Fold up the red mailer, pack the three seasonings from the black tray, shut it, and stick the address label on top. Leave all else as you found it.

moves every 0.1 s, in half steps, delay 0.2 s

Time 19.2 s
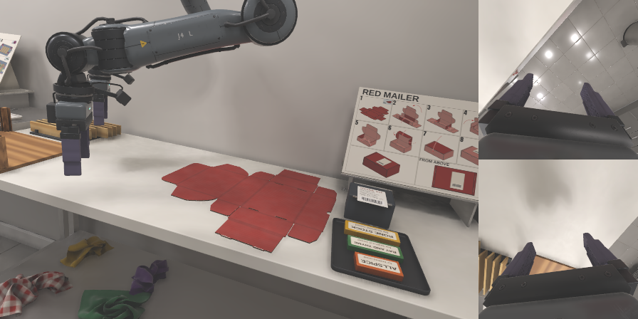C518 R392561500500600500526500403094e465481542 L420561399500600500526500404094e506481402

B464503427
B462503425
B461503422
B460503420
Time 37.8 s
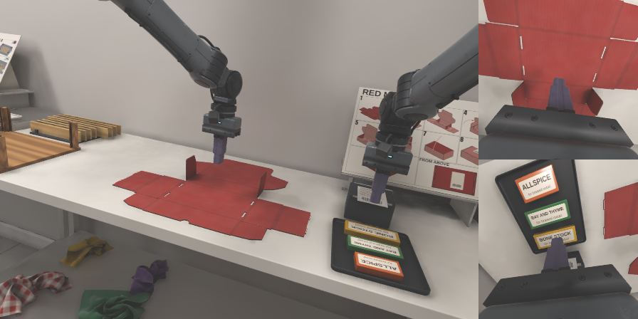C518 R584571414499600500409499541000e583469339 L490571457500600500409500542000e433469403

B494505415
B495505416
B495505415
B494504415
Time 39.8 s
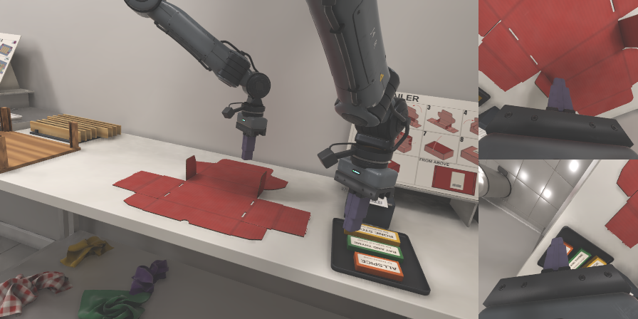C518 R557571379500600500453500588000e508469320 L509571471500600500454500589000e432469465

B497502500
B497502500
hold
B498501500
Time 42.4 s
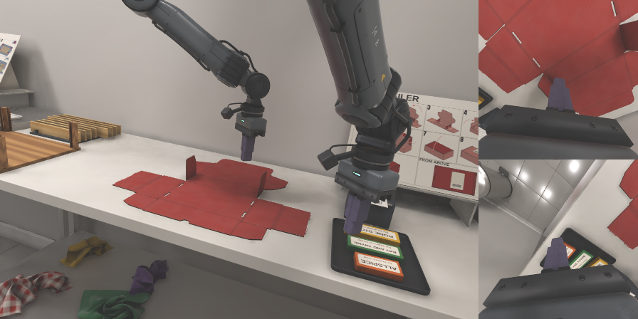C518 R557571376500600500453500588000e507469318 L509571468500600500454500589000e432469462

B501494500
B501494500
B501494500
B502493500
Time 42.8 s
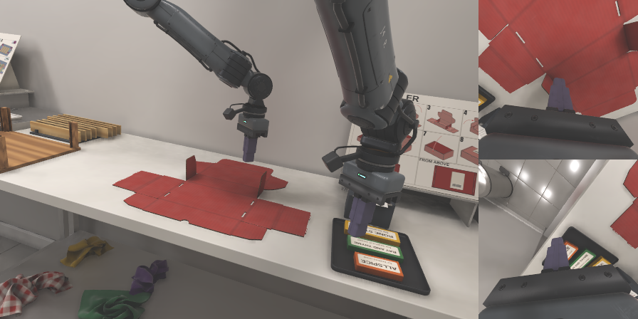C518 R559571374500600500453500588000e509469316 L510571466500600500454500589000e433469460

B502493500
B501493500
B501494500
B501494500
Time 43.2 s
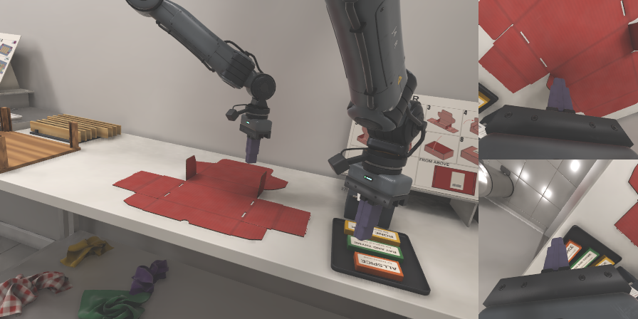C518 R561571372500600500453500588000e511469313 L512571464500600500454500589000e435469458

B502493500
B502493500
B502493500
B501493500
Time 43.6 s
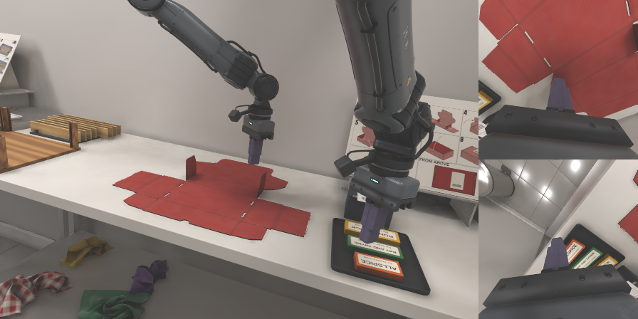C518 R562571370500600500453500588000e513469311 L514571462500600500454500589000e437469456

B501493500
B501493500
B502493500
B502493500
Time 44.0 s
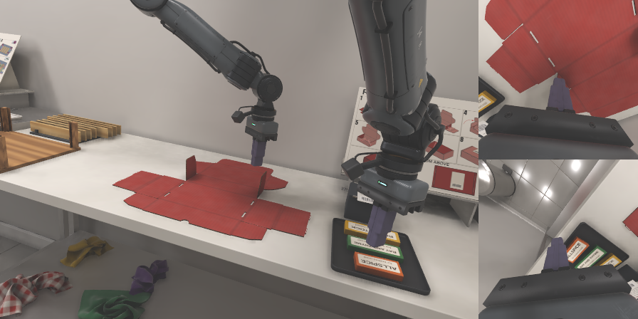C518 R564571367500600500453500588000e515469309 L516571459500600500454500589000e439469453

B501493500
B501493500
B501494500
B502494500
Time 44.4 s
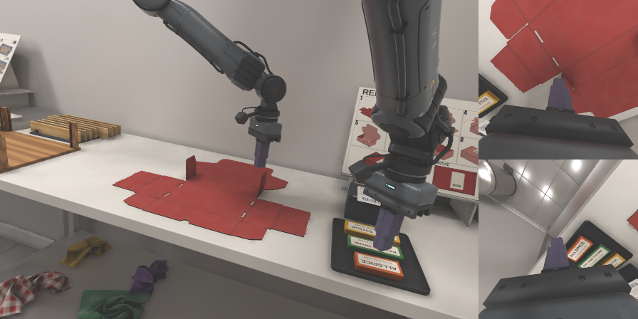C518 R567571365500600500453500588000e517469306 L518571457500600500454500589000e441469451

B502494500
B501494500
B501495500
B501495500
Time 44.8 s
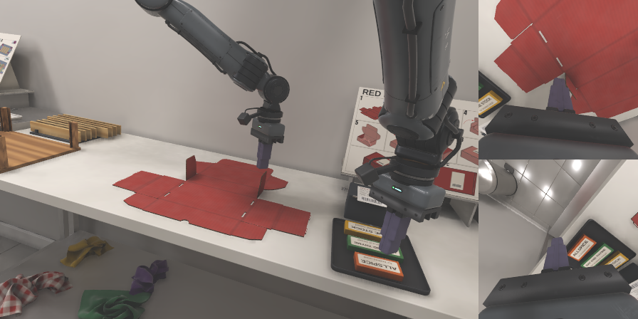C518 R568571363500600500453500588000e519469304 L520571455500600500454500589000e443469449

B501495500
B501495500
B501495500
B501496500
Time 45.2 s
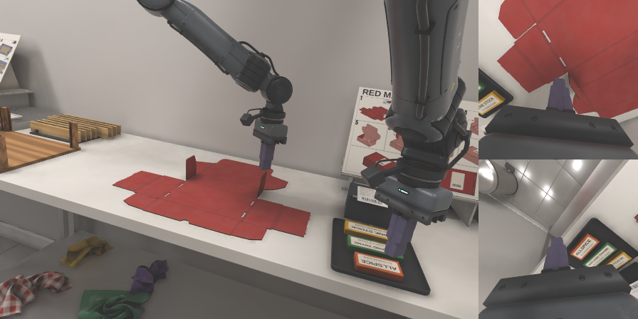C518 R570571361500600500453500588000e520469302 L522571453500600500454500589000e445469447

B501496500
B501496500
B500497500
B500497500
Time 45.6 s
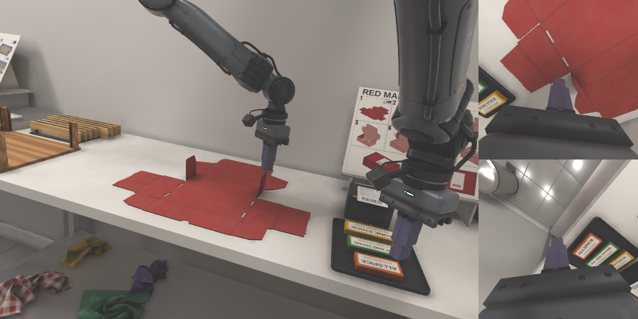C518 R571571359500600500453500588000e522469301 L523571451500600500454500589000e446469445

B501497500
hold
B500499500
B500499500
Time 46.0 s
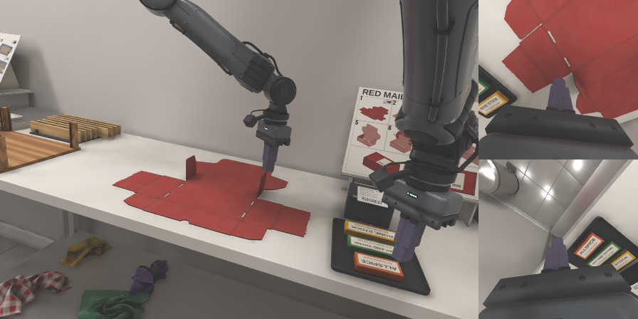C518 R572571358500600500453500588000e522469299 L524571450500600500454500589000e447469444

hold
hold
hold
hold
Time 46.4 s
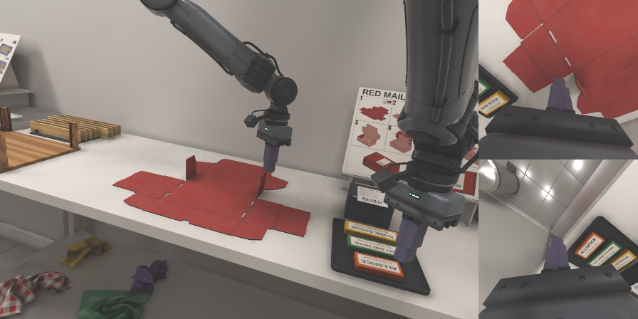C518 R572571358500600500453500588000e523469299 L524571450500600500454500589000e447469444

hold
hold
B501501500
hold
B502502500
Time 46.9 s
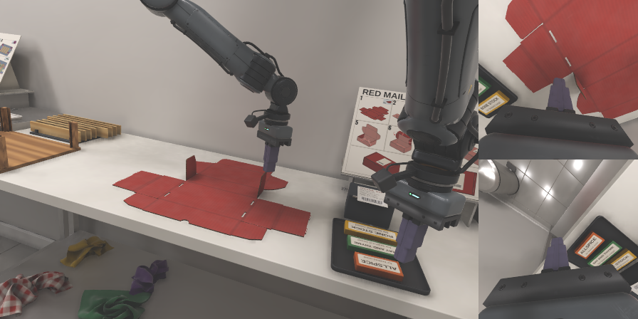C518 R572571358500600500453500588000e523469299 L524571450500600500454500589000e447469444

hold
B501503500
B502503500
B502503500
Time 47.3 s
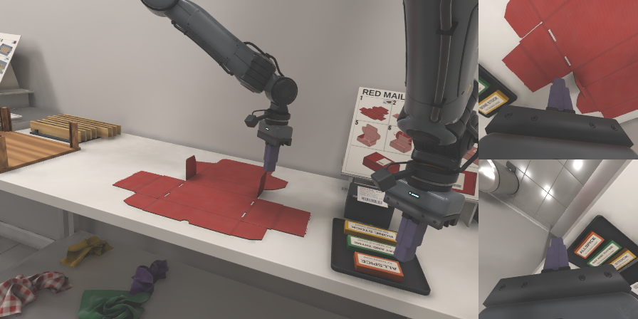C518 R573571359500600500453500588000e523469300 L524571451500600500454500589000e447469445

B502503500
B502504500
B503504500
B503504500
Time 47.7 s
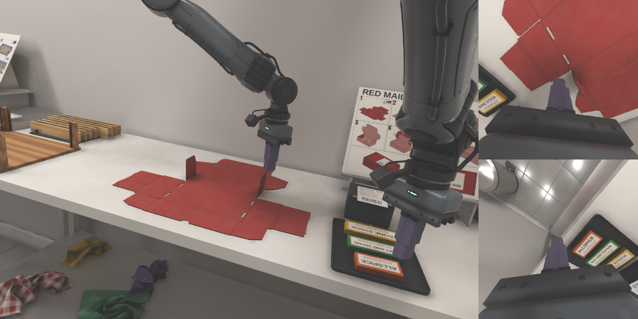C518 R573571360500600500453500588000e523469302 L524571452500600500454500589000e447469446

B503504500
B503505500
B503505500
B503505500
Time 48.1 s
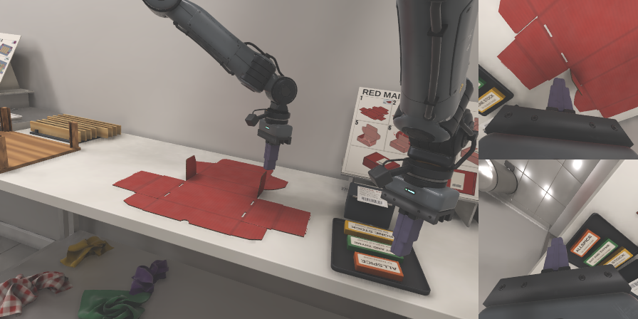C518 R573571363500600500453500588000e523469304 L525571455500600500454500589000e448469449

B503505500
B503505500
B503505500
B504505500
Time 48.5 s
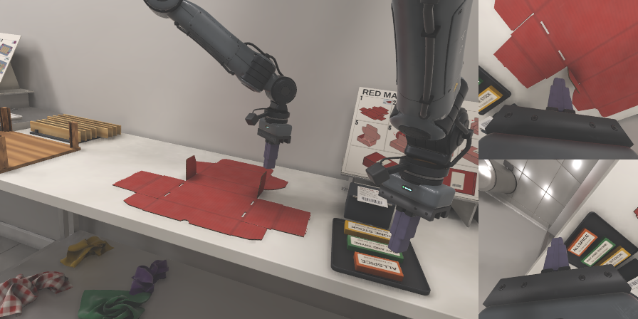C518 R573571365500600500453500588000e523469306 L525571457500600500454500589000e448469451

B504506500
B504506500
B504506500
B504506500
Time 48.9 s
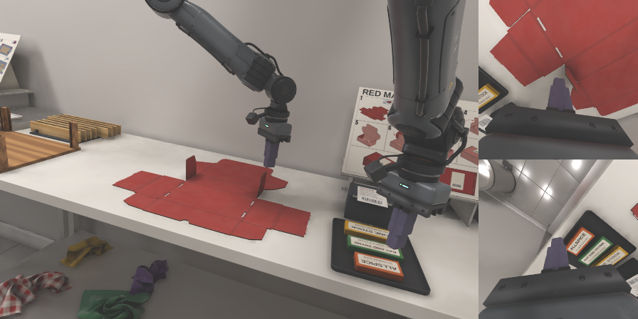C518 R574571368500600500453500588000e524469309 L525571460500600500454500589000e448469454

B503506500
B503506500
B504506500
B504506500
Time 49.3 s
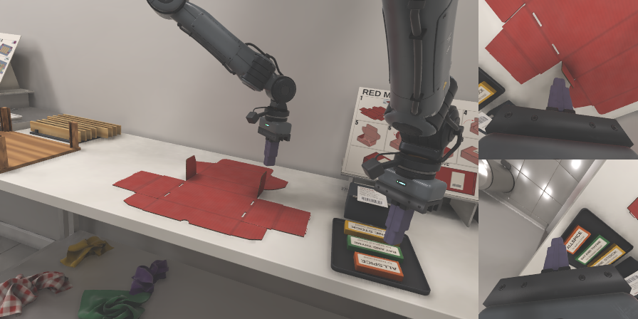C518 R574571371500600500453500588000e524469312 L525571463500600500454500589000e448469457

B504506500
B504506500
B504506500
B504506500
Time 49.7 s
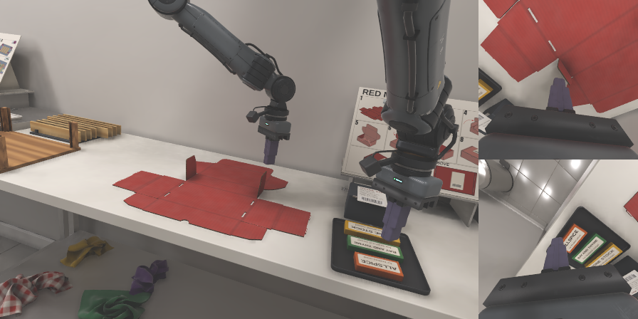C518 R574571374500600500453500588000e524469316 L525571466500600500454500589000e449469460

B504505500
B503505500
B503505500
B503506500
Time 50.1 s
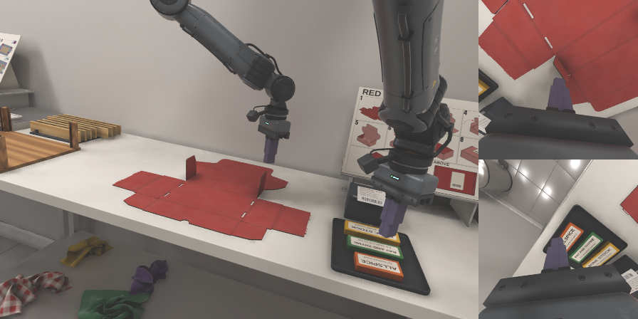C518 R574571378500600500453500588000e525469319 L526571470500600500454500589000e449469464

B503505500
B503505500
B503505500
B503505500
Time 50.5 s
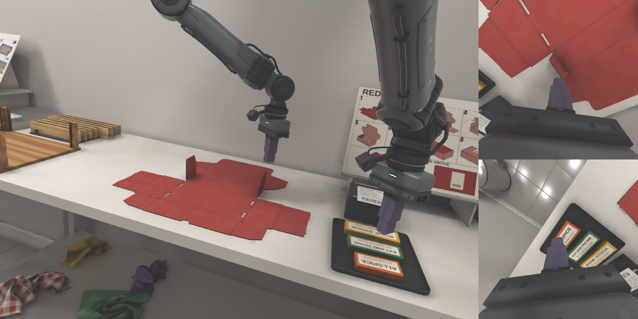C518 R574571380500600500453500588000e525469321 L526571472500600500454500589000e449469466

B503504500
B503504500
B503503500
B502503500
